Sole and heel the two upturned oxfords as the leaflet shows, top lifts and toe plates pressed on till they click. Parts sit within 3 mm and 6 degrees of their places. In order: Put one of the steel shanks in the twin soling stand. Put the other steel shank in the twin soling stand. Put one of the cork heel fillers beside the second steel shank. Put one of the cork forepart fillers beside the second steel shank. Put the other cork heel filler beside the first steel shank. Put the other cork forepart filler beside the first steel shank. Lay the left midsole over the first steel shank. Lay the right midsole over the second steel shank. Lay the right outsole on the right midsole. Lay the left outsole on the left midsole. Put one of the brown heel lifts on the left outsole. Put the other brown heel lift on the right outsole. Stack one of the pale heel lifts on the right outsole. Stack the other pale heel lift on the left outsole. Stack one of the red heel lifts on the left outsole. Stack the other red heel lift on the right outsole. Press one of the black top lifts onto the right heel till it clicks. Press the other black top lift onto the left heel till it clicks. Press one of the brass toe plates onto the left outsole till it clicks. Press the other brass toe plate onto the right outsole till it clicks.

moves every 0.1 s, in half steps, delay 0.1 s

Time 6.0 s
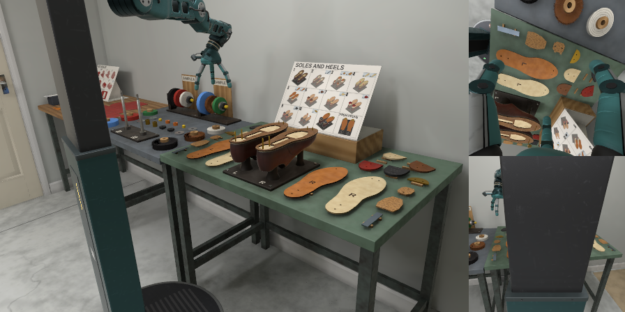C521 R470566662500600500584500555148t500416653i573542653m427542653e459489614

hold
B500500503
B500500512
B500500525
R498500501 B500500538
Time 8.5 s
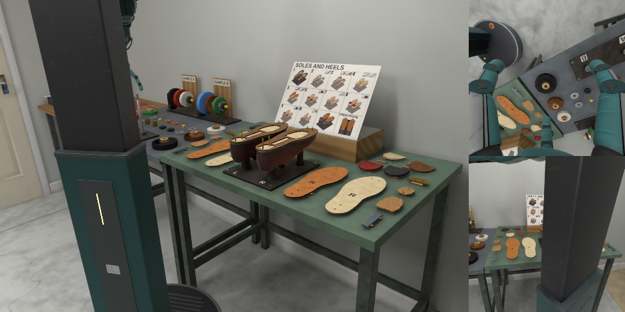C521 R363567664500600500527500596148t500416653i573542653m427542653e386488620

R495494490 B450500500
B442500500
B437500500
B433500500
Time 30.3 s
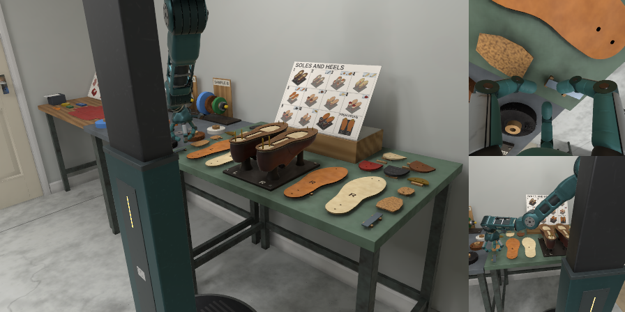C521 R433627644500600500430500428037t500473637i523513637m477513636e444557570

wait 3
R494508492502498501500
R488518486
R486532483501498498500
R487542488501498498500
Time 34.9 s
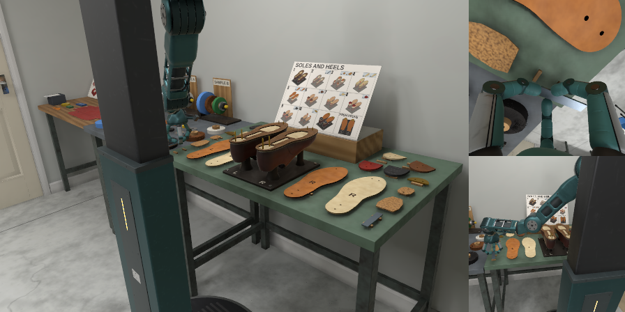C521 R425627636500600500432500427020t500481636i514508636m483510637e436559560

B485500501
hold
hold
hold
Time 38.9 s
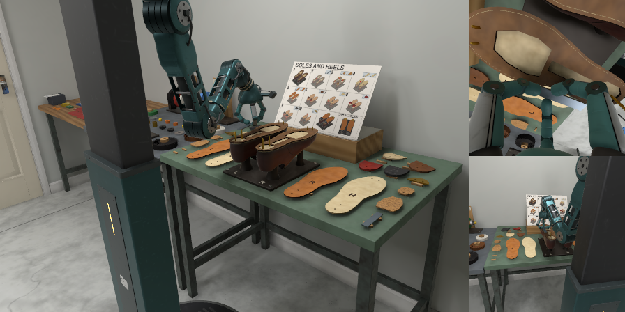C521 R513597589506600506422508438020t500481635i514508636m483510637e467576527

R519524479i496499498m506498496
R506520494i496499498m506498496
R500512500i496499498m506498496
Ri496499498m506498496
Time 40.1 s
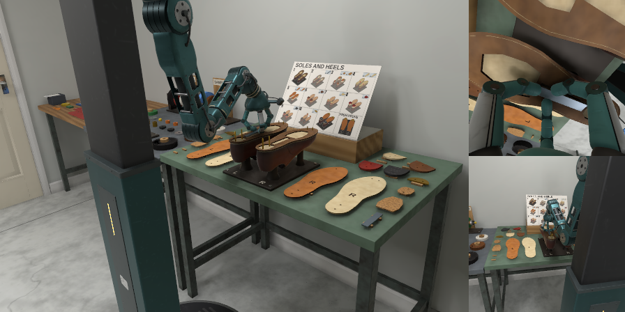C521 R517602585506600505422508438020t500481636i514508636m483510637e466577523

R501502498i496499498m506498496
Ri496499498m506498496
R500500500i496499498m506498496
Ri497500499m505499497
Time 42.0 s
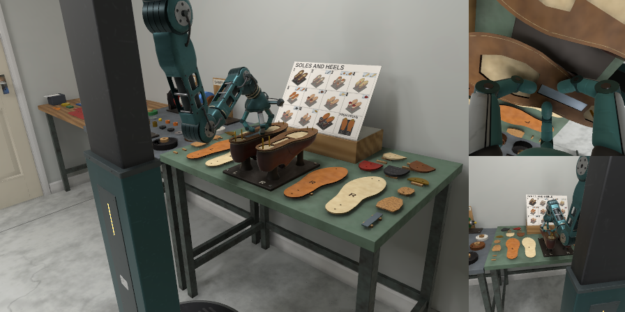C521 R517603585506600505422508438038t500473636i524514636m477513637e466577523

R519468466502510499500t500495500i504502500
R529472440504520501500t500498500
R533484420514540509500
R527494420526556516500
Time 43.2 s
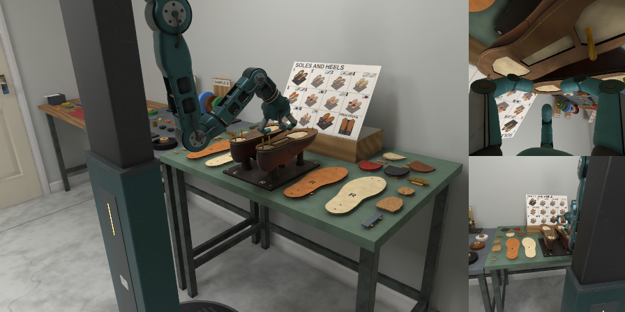C521 R533591565508573568413472541048t500468637i528516637m472516637e462579510

R563474478552572529500
R570476469552572529500
R575480460554572529500
R576482450554572529500
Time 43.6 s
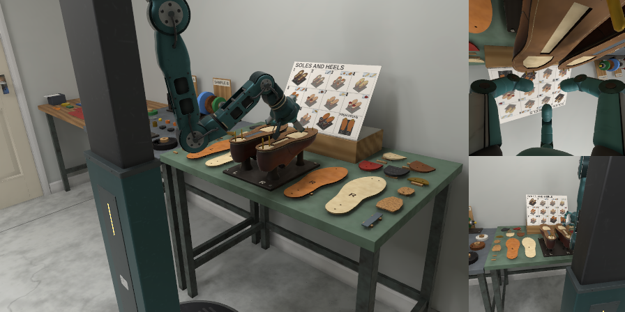C521 R547585560535547581450436559048t500468637i528516637m472516637e463579509

R578488438552572529500
R579494428552572529500
R575500419551572530500
R571506411551574530500
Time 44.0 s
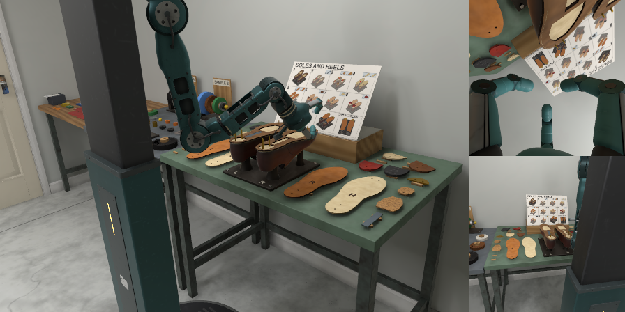C521 R562582548564530571489412546048t500468637i528516637m472516637e465579508

R565516403549574530500
R561524397549574530500
R552530392549574530500
R542538390549574532500
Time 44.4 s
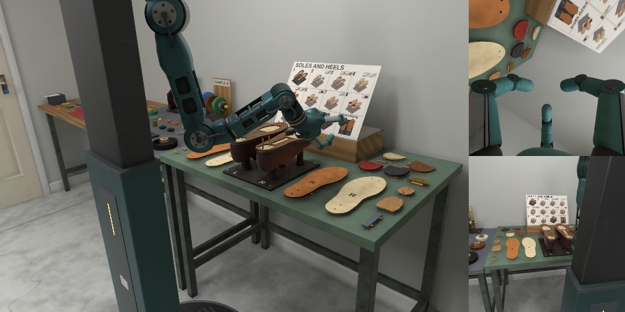C521 R577585527588525540525403506048t500468637i528516637m472516637e469578506

R533544387549574532500
R522548388549574532500
R510552392549574532500
R501556396548574534500
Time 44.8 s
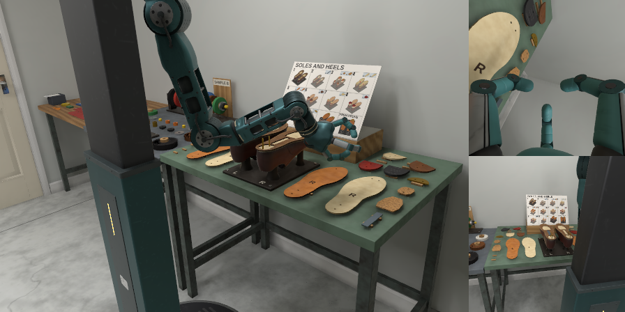C521 R584594502592539501535418455048t500468637i528516637m472516637e475577503

R491560401548574534500
R483560407548574534500
R473558416548572536500
R466554427548572536500
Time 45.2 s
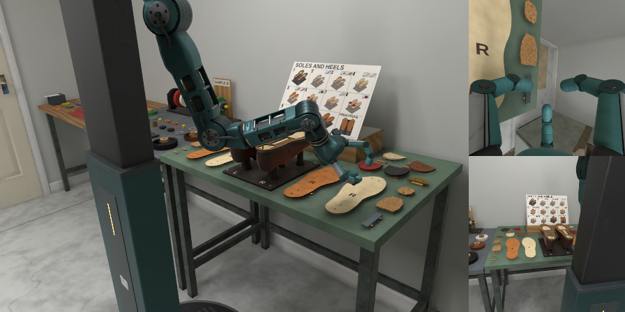C521 R581609478569567473512453413048t500468637i528516637m472516637e483574497

R461550438548572536500
R456546445548572536500
R453540456547572537500
R452534466547570537500
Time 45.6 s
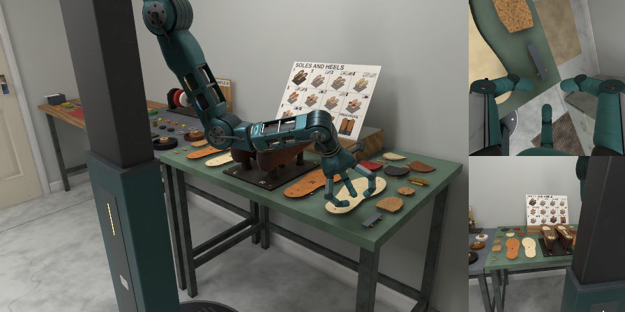C521 R572620465533591474471484406048t500468637i528516637m472516637e489570490

R457524476544562534500
R463514484537552528500
R473506492525538520500
R484502497515524513500
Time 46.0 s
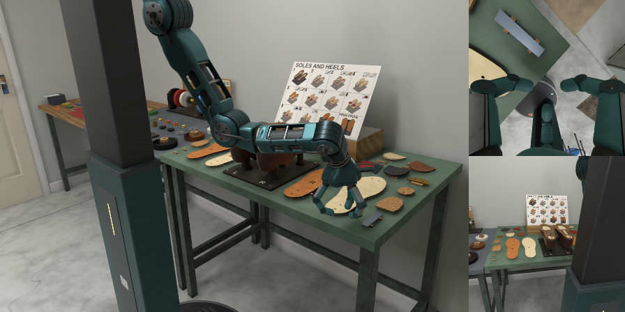C521 R563625461506600493438499421048t500468637i528516637m472516637e492567484

R494500500506510506500
hold
R500500500500500500500
hold
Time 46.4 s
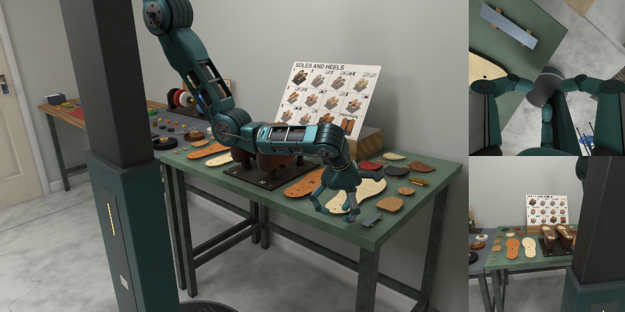C521 R561625461500600500430500428048t500468637i528516637m472516637e493566483

B501500500
B510500500
B524500500
B538500501
B544500501
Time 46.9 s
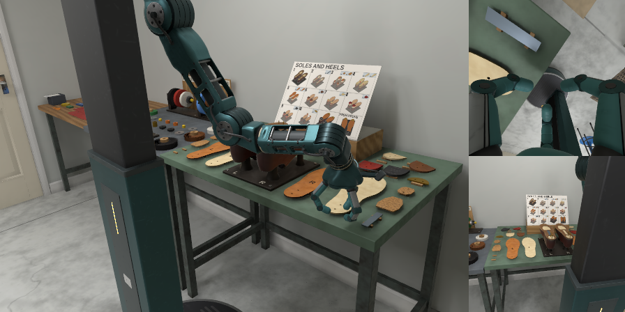C521 R565625464500600501430501428048t500468637i528516637m472516637e499566489

B540500501
B527500500
hold
hold
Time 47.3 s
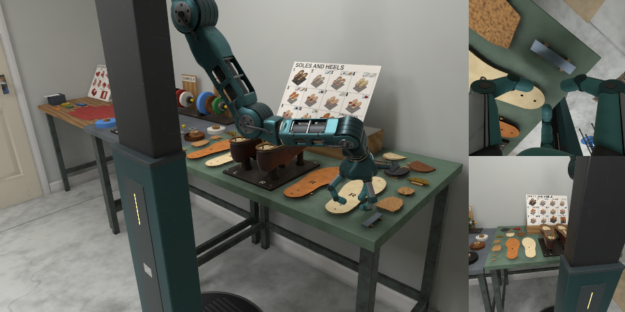C521 R577626476499600500430499428048t500468637i528516637m472516637e508566497

hold
hold
hold
hold
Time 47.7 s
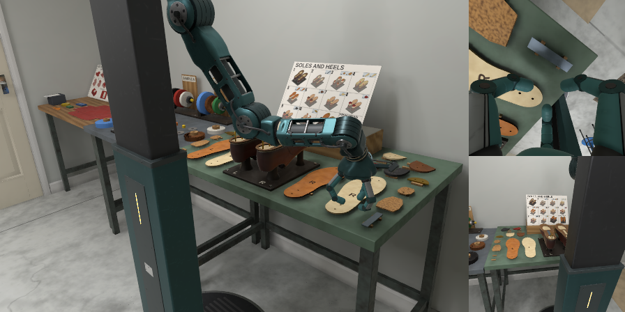C521 R576625474500600501430500428048t500468637i528516637m472516637e508566496

hold
hold
hold
hold
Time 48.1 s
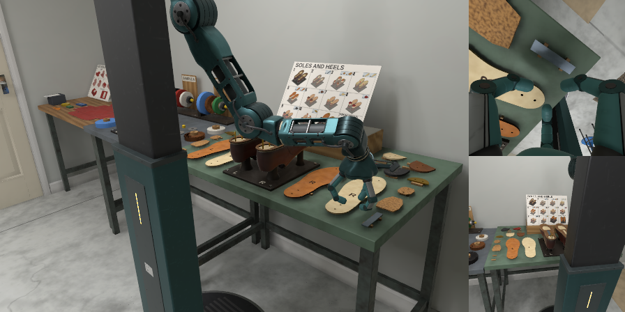C521 R576625474500600500430500428048t500468637i528516637m472516637e508566497

R515500500t500501500i499499500m502499500
R530500499t500502500i497498499m503498499
R552500495t500509496i488493493m513493493
R567504491t500501500i498499499m502499499
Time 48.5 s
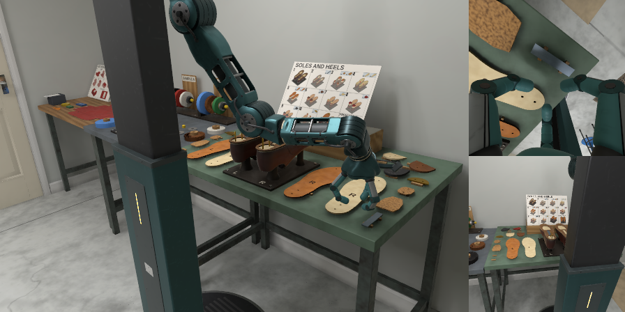C521 R580626474500600500430500428045t500469637i526515636m474515636e513563495

R561514492t500500501i501501501m499501501
R541526496t500497502i505503504
R519536500
R506540502
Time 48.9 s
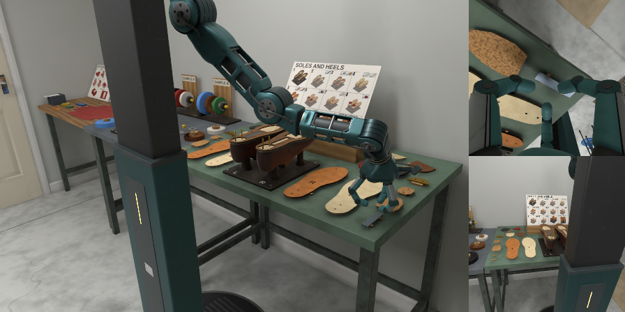C521 R591629473499600500430500428041t500471637i525514636m475514636e525552490

R498534501
R498522499
R501512498
hold
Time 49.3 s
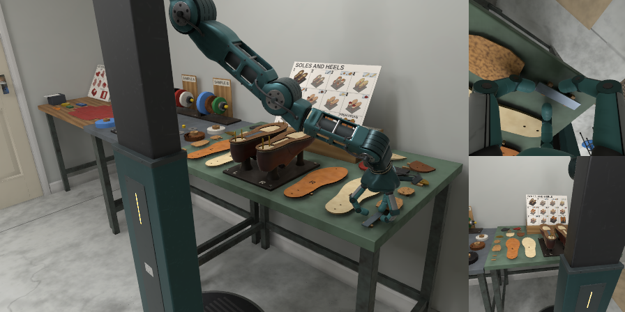C521 R591636473500600500430500428042t500470637i525515637m475515636e528547488

hold
hold
R501498502
R503500503
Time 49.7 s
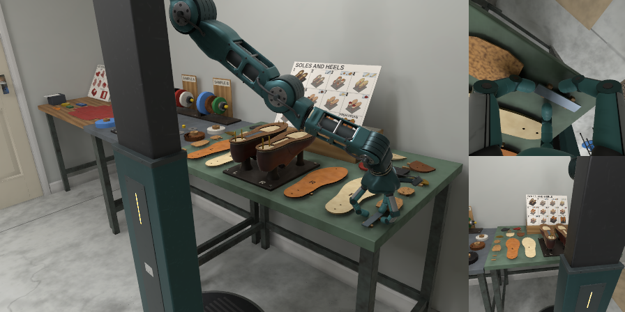C521 R592636473500600500430500428042t500470637i525515637m475515636e528547488

R503500503
hold
hold
hold
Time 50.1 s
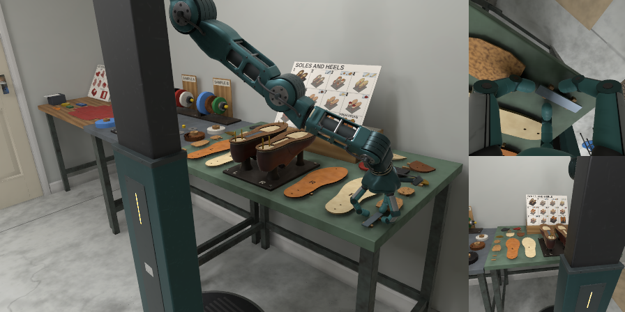C521 R592636473500600500430500428042t500470637i525515637m475515636e529546488

Rt500504500i497499500m502499501
Rt500506500i496497500m504498501
Rt500506500m504498500
Rt500504500i495497500m505497500
Rt500503500i495497500m505497500
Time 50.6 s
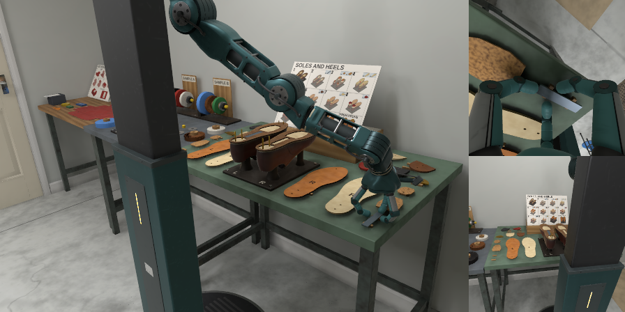C521 R592636473500600500430500428032t500477637i521512637m479512637e529546488

hold
Rt500503500i495497500m505497500
Rt500503500i495497500m505497500
Rt500504500i499500500m500500499
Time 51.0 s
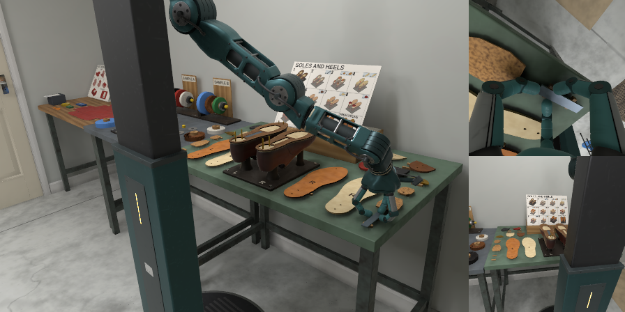C521 R592636473500600500430500428024t500480637i517510638m482510638e529546488

Rt500504500i500500499
Rt500504499m500500498
Rt500499500i498499499m502499499
Rt500500499i495497498m505497498
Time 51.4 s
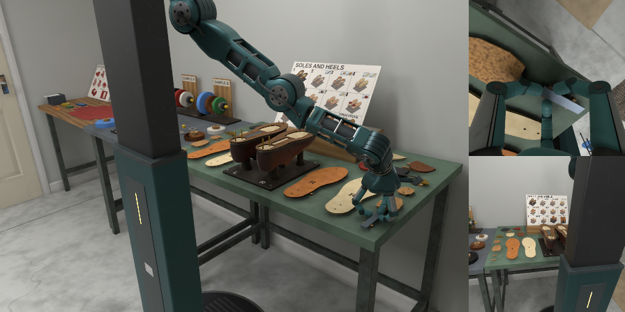C521 R592636473500600500430500428022t500484636i517510637m482511637e529546488

Rt500501498i494496497m506496497
hold
hold
R501498502
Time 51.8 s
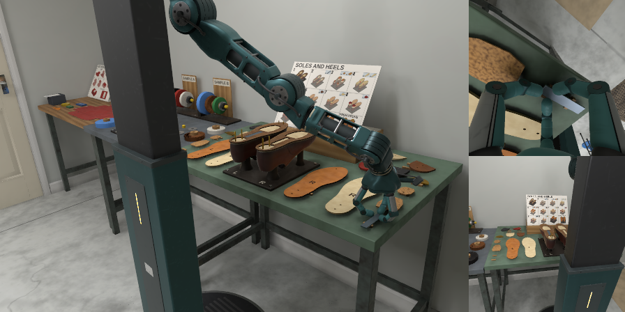C521 R592636473500600500430500428019t500484635i516509637m485509636e529546488

R499492502
R501482502
R502462507498498499500
R505448516498496499500t500500501i497498498m503499499
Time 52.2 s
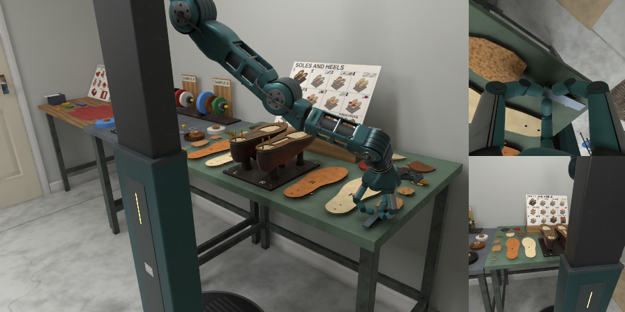C521 R593632474500600500431500428018t500484635i515509637m484509636e526551490

R510456541500490500500
R518474558500486500500i496498498m503498498
R518490556500488500500t500501499m504498497
R515498540500492500500i496498497
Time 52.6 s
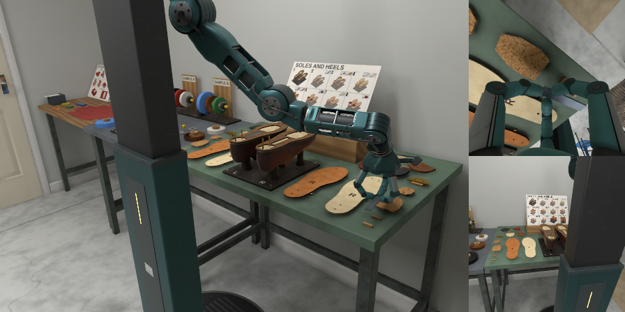C521 R595625484500600500437500423018t500484635i515509636m484509637e525554496

R508498521i497498498
R502498507500498500500t500499500m503498497
Rm503498498
hold
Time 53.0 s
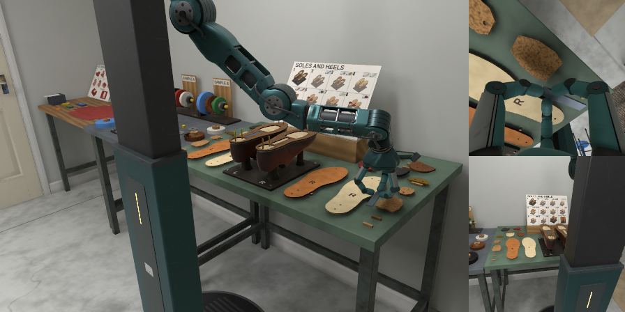C521 R596625486500600500438500421018t500484635i515509636m484509636e526554497

R500498500m502499499
R500492500
R498482499
R498466499
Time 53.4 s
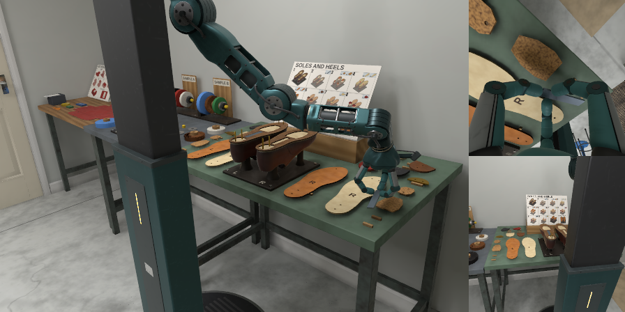C521 R596624486500600500438500421018t500483635i515508636m484509637e525554497

R500454500i498499499
R500460500
R500474500
R500488500t500501500i498499499m503498498
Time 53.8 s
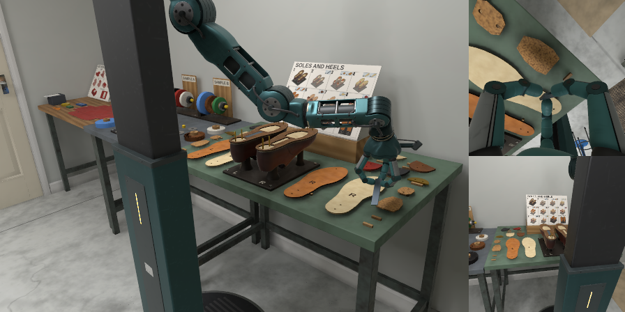C521 R596616486500600500438500421018t500483635i514508636m484509637e524556498

Rm504498497
Ri497498498
Rt500501500m504497497
hold
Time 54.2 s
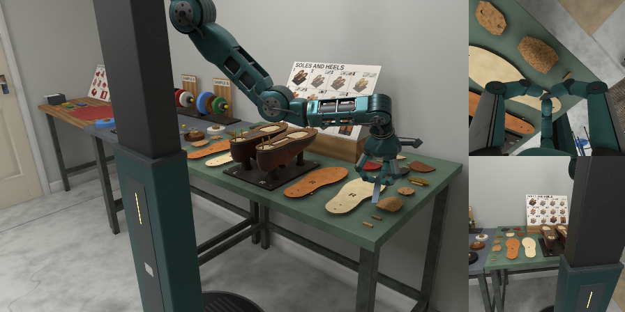C521 R596615486500600500438500421017t500484635i514508635m484509637e524556498

R500496500
R500484500e500484500
R500466500e500466500
R500454500e500456500
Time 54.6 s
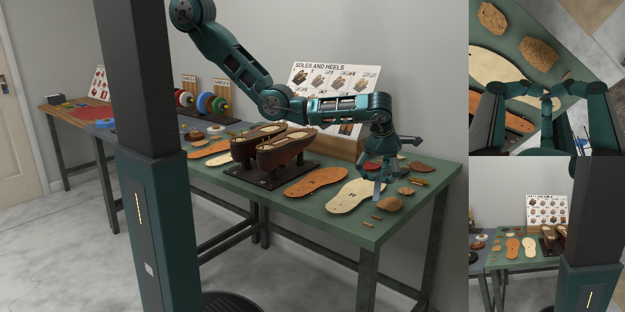C521 R597612486500600500438500421017t500485635i514508635m484509637e524552498

R498450501e500456500
R498450501t500499500i498499499m503498497e500456500
R500458500m504498497e500454500
R500474500e502462499
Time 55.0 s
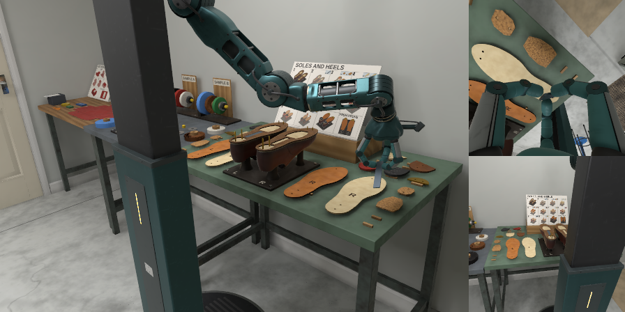C521 R596601486500600500438500421017t500484635i514508635m484509636e524543498

hold
Rt500501500i497498499
hold
hold
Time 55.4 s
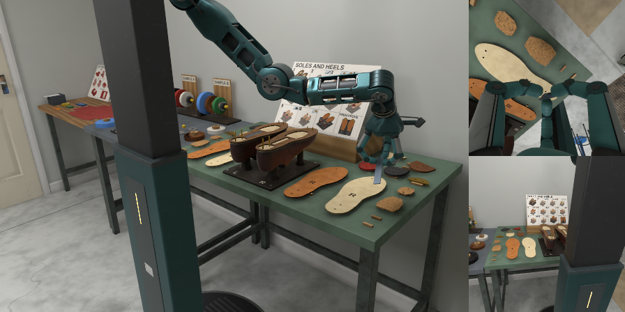C521 R596600486500600500438500421017t500484635i514508635m484509637e524540498

hold
Ri498499499
Rt500499500i499499499m503498498 B499500500
B498500500
R500500500 B496500500
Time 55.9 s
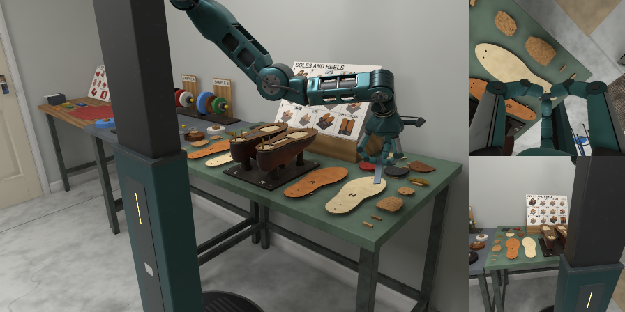C521 R596600486500600500438500421017t500485635i514508635m484509637e524540498

B494500500
B493500500
Ri498499499 B492500500
Rt500501500i497499499m504498498 B491500500
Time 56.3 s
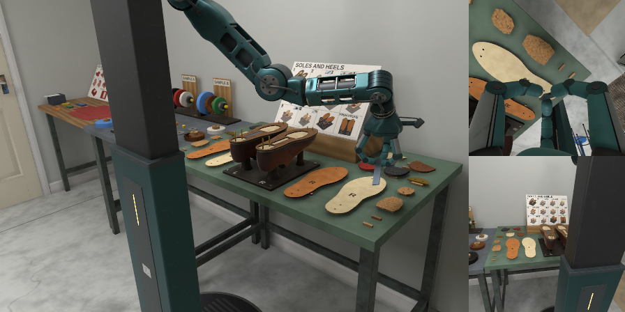C521 R595601485500600500438500421018t500484635i514508635m484509637e523540496

Rm504497497 B490500500
B490500500
B490500500
B490500500
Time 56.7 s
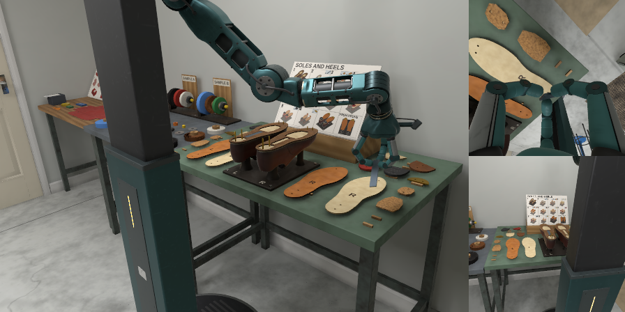C521 R591600482500600500438500421017t500485635i514508635m484509637e519540493

B490500500
Rt500499500i499499499m503499498 B490500500
B490500500
B491500499
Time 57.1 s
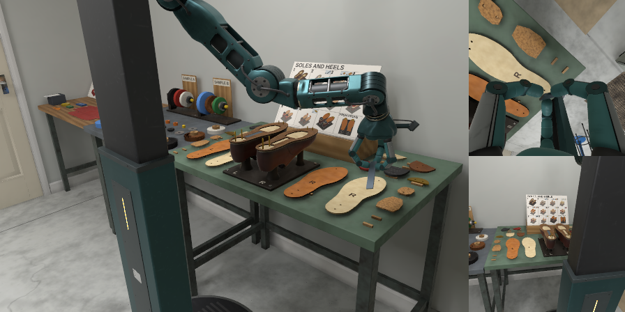C521 R588600479500600500438500421017t500484635i514508635m484509637e516540490

Ri499499500 B492500499
Rm503498498 B493500500
Ri498499499 B495500500
Rt500501500i497498498m504498497 B496500500
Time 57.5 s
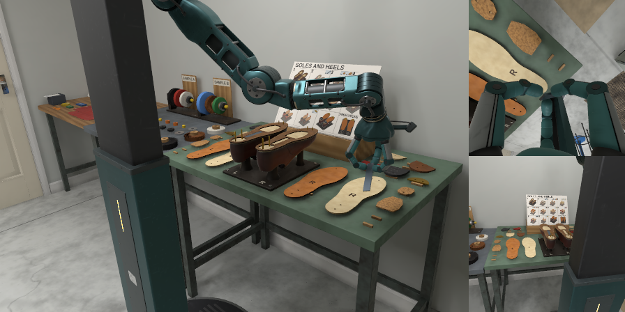C521 R586600476500600500438500421018t500484635i514508636m484509637e514540488

hold
hold
B498500500
B495500500
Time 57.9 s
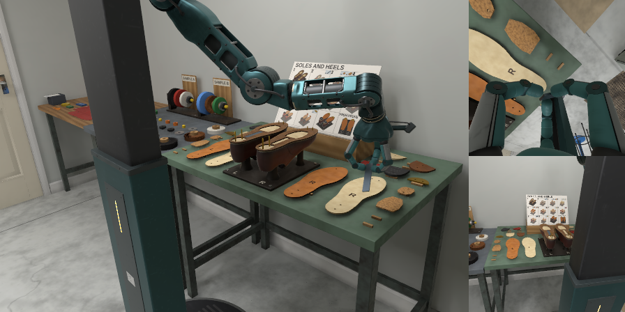C521 R585600476500600500438500421017t500485635i514508635m484509637e513540487

B493500500
B494500500
hold
hold
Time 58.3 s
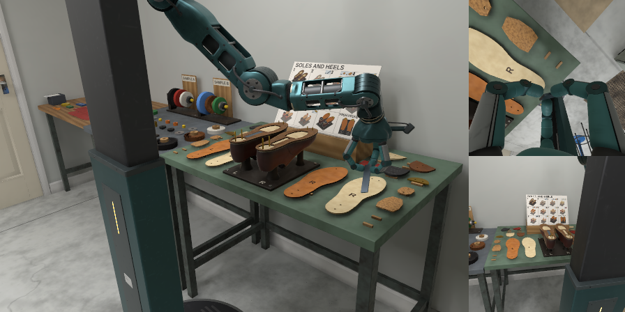C521 R583600474500600500438500421017t500485635i514508635m484509637e511540486

hold
hold
hold
hold
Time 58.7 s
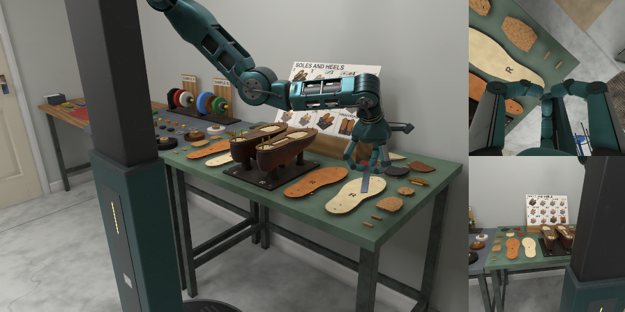C521 R584601474500600500438500421017t500485635i514508635m484509637e511540486

hold
hold
R500496515
R497492530
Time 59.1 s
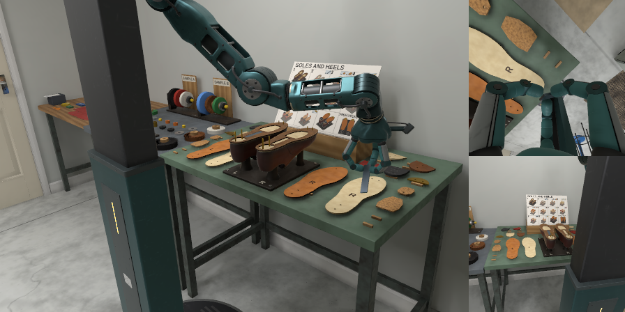C521 R583600474500600500438500421017t500485635i514508635m484509637e511540486

R491484556500502500500
R486476579501504498500
R478472598502504499500
R472470604502504499500
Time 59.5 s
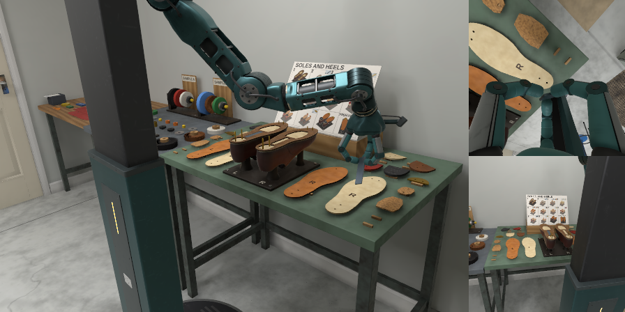C521 R581597488501600500437501423017t500485635i514508635m484509637e506547495

R468470605502504501500
R464470604502506501500
R459470600502506499500
R453472599502504499500
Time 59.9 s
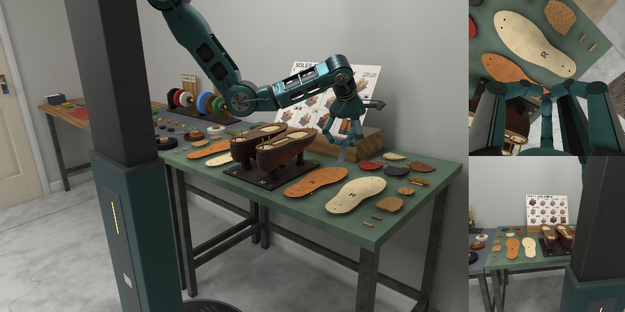C521 R574590510502600501434502425017t500485635i514508635m484509637e498553505

R445474598502504499500
R440474594502506501500
R434476591502506501500
R431480588502504499500
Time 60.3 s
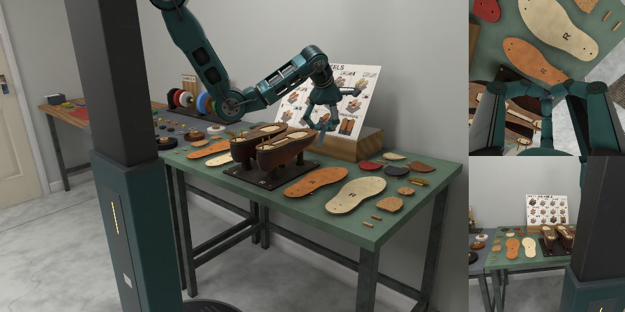C521 R564585528503600502432504427017t500485635i514508635m484509637e491557511

R427484582502504499500i498499499
R422488578502506499500t500499501m503498498
R420494570502506501500t500499500
R424498558500504500500t500500499m504498497
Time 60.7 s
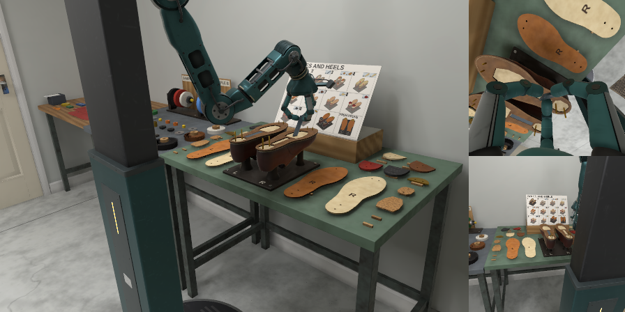C521 R547581548504600504428506430017t500485635i514508635m484509637e478561516

R444500539500504500500t500501499i497498499
R465500525
R484500510
R497500503502500501500t500499501i498499499
